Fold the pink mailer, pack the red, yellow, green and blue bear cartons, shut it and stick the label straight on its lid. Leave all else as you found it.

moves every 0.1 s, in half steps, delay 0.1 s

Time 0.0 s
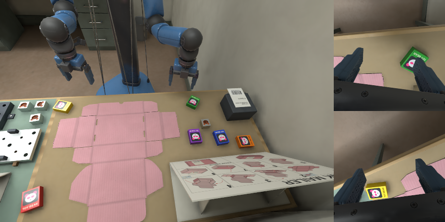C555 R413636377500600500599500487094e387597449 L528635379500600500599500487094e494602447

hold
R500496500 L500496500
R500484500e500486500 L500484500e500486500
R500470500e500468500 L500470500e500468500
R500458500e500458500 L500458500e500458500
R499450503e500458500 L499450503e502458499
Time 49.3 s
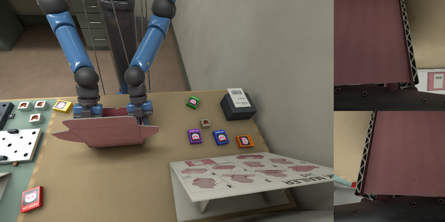C555 R435651316496579439597517515020e399575413 L489651322517579442598484508019e503575425

hold
hold
hold
L522536494
hold
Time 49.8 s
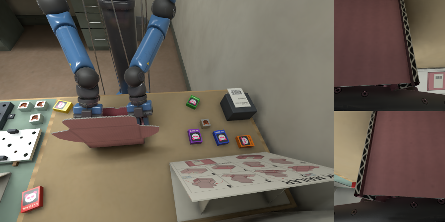C555 R435651316496579439597517515020e399575412 L489651322518579442598483507020e503575425

hold
R489530493495508503516 L518530494495492496516
R493522492497508495500 L514524492493492504500
R498516492497506490500 L509516492493494509500
R501510490495504487500 L506510490493496511500
R504502491494502485500 L503504489491498512500
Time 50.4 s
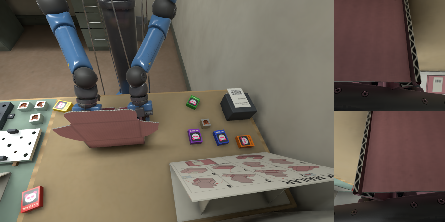C555 R435651316499580441599510513033e398575414 L489651322514580442599490510036e503575426

R504492495495502484500 L499492491492500514500
R500460512501502490500 L499462510499500510500
R499426529505500497500 L497428530505500504500
R497408539507500500500 L493408539508500502500
R495404538510500501500 L494402536510500501500
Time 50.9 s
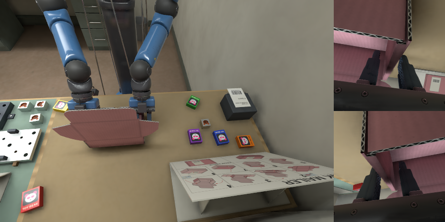C555 R436642318507581442599500511036e394575420 L488643324507582443599500512036e506575433

R495404531511500503500 L497402530510500501500
R497404523511500503500 L497406523510502501500
R498406520513500502500 L498406520512502500500
R500412519512500500500 L498412520513500502500
R499446514507500500500 L498446513
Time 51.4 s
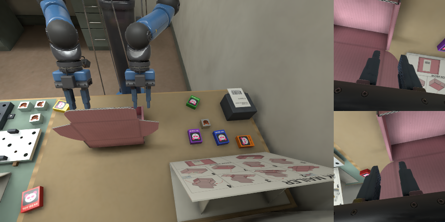C555 R435615327505587451599500511036e392574424 L487615333506587451599500511036e507575438

R500482507 L499482505
hold
hold
hold
hold
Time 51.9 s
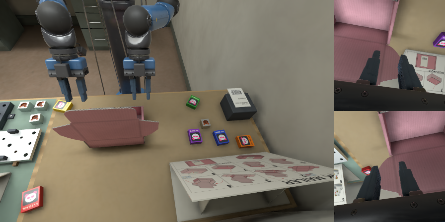C555 R434608329505588453599500511036e392575423 L487608335505588453599500511036e507575436

hold
R500502500 L499502498
R500502500
hold
hold
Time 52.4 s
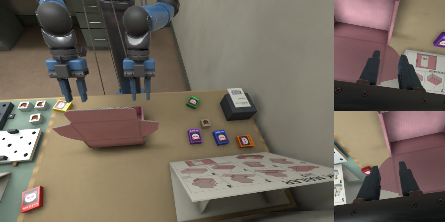C555 R435609328505588454599500511036e393575423 L487609334505588453599500511036e506575436

R500504500 L500506500
R500516500e500516500 L501518502e500516500
R500534500e500534500 L501532502e500534500
R500546500e498542501 L500544500e500542500
R500552500e499540503 L499552498e500540500
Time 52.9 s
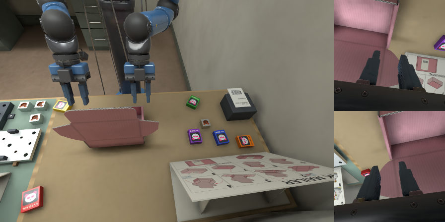C555 R435614328505588454599500511036e393578423 L487614334505588453599500511036e506578436

R500548500e499540503 L500548500e500540500
R500540500e500540500 L500540500e500540500
R500536500e500540500 L500538500e500540500
R500532500e502540499 L500534500e499540498
R500522500e501536497 L500520500e498536497
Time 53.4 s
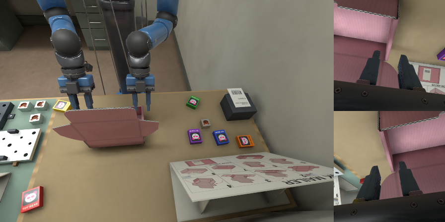C555 R434626328505588454599500511036e392589423 L487627334505588453599500511036e507590437

hold
hold
hold
L501502502
hold
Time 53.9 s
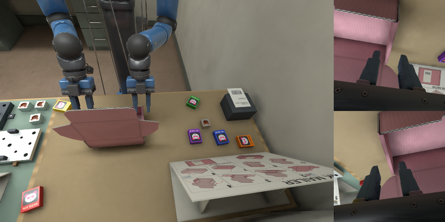C555 R435628328505588453599500511036e393594423 L487628334505588453599500511036e506594436

R481500495500498500538 L519502500500500500538
R441500486 L557500498502500499500
R409500480503498501500 L588500499504498500500
R401500478505494501500 L597500498508498502500
R401500475507490503500 L596502497511498503500
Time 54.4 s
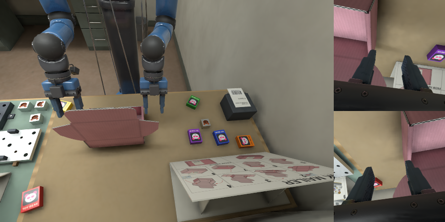C555 R420628325506589455599500513066e393594426 L501628334505590456599500512057e505594438

R405500466507490503500 L596504494512496500500
R419500450509490504500 L597508491513496499500
R444502426509490504500 L597512487514496501500
R471502408507490503500 L596514485513496502500
R492500400507490503500 L594514486513496502500
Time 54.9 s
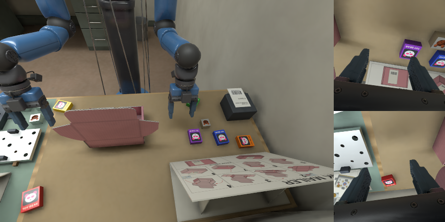C555 R399628311509592462597500523074e397594413 L528630332504594467599501515074e504594427

R503498400509490504500 L594514486512496500500
R508500400508490502500 L594512486512498500500
R511508401507490503500 L594512486514498501500
R510518403507490503500 L594514486514496501500
R509528406507490503500 L593514484512496500500
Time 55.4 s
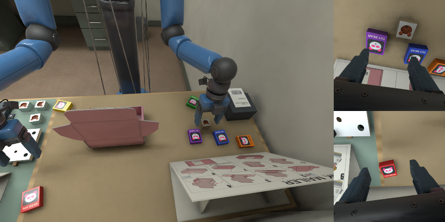C555 R400630282510595471594501533074e396588381 L554634327503598479599501517074e513592411

R511536412505490501500 L590512486512496500500
R509534429505492501500 L574510488510498501500
R505520462 L539504495
L510500501
hold
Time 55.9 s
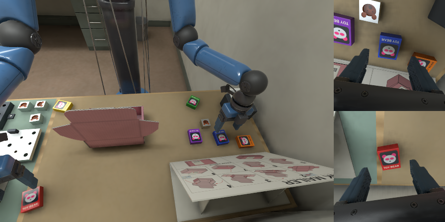C555 R402637264510597477592500539074e397575358 L572637324502599487598500519074e525586398

hold
hold
R505532492500500500490
R508560486
R507562484500502500500
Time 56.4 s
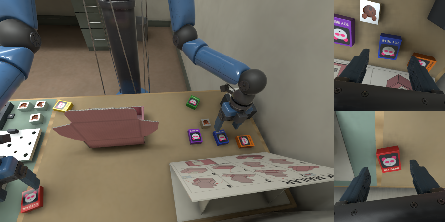C555 R403642264510597476592500539074e397574358 L572637325503599487598500519074e525586398

R505552485 L500498500
R504542491
R503532493
R502518496
hold
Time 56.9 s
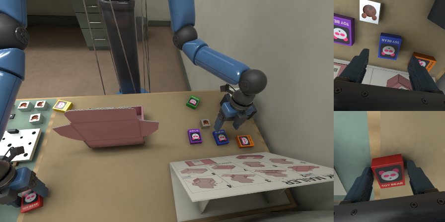C555 R404654261510597476592500538064e398566348 L572637324503599487598500519074e525586398

hold
R500498500500500500483
hold
hold
hold
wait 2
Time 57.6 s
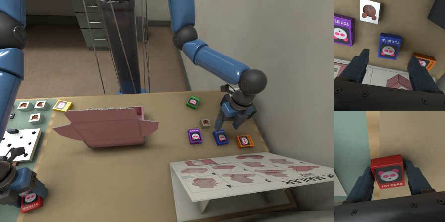C555 R404655261510597476592500538052e398565348 L572637324503599487598500519074e525586398

hold
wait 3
R499498503
hold
R498498501
hold
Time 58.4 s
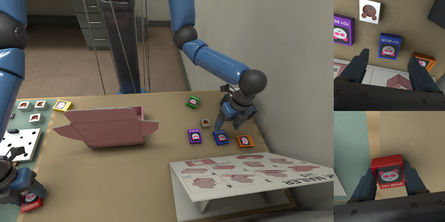C555 R404654261510597476592500538049e398565348 L572637324503599487598500519074e525586398

hold
R499466503
R500430504
R497420518
R493422539500504500500
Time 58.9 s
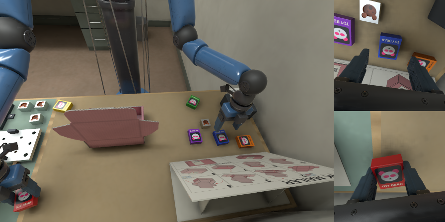C555 R404644262510597476592500539049e398570353 L572637324503599487598500519074e525586398

R488434563500506500500
R486452583500508500500
R486470594502508499500
R487482599502508499500
R488490600500508500500
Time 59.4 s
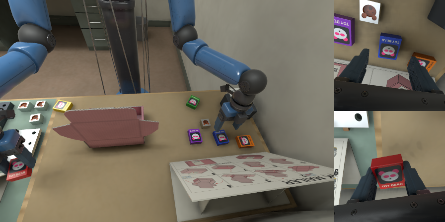C555 R401630282509596475595500533049e397584373 L572637324503599487598500519074e525586398

R490496601500508500500
R493500602502508499500
R494502604503508501500
R508502595501508502500
R538502580500506500500
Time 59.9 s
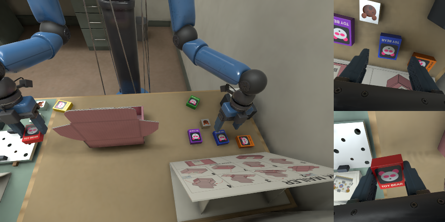C555 R399630310506597475597500525049e397593399 L572637324503599487598500519074e525586398

R569502557502506499500
R588504527502508499500
R598504504502508499500
R601504498500508500500
R601502498500508500500
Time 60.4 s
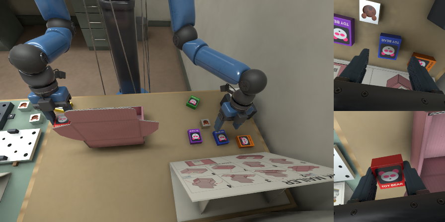C555 R421630320504597474598500518049e398594410 L572637324503599487598500519074e525586398

R600502501502506499500
R600502501501506497500
R600502501
R582500500500502500500 L500500500
R539500500500502500500
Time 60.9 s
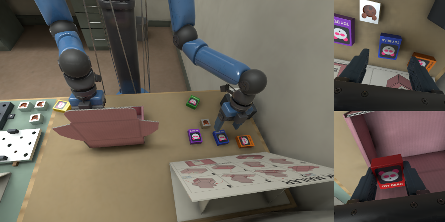C555 R448631319503597474599500513049e405593402 L572637324503599487598500519074e525586398

hold
hold
R498498501
hold
R500504500 L500504500500500500490
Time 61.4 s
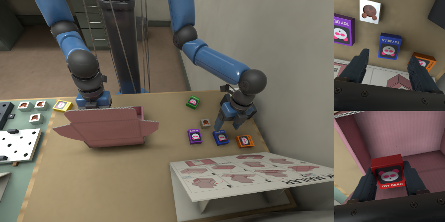C555 R451631319503597474599500512049e407593400 L572637324503599487598500519074e525586398

R500532496 L502528496500498500500
R500566493 L500556493
R500578493 L500562493
R500572493 L502554492
R500560496 L503544493
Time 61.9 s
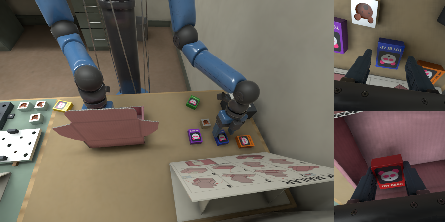C555 R451645318503597475599500512049e407593400 L572648323503599487598500520064e525586397

R501544497 L501534495
R502524499 L499520498
R500506500
hold
R498498501500500500510 L500498500500500500484
R500500500
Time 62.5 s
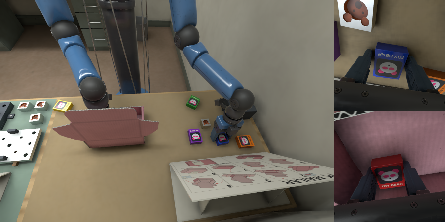C555 R451653317503597474599500512049e407593400 L572655322503599487598500520064e526585396

hold
L501500502
R500494500
R499460503
R498420508500500500527
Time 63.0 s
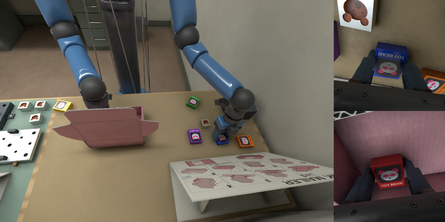C555 R451653317503597474599500512059e407593400 L572655322503599487598500520049e526585396

R492404514
R483408522
R460430535502504499500
R438454549504508500500
R425478558505510501500
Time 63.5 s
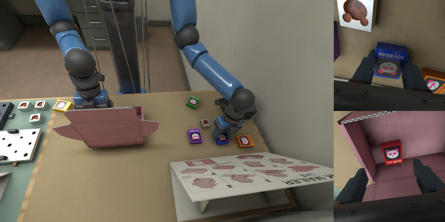C555 R447631322503597474599500511086e404593404 L572655322503599487598500520049e526585396

R420494562505512501500
R417500561505514501500
R417502561507516500500
R419502563507516500500
R419502560505514501500
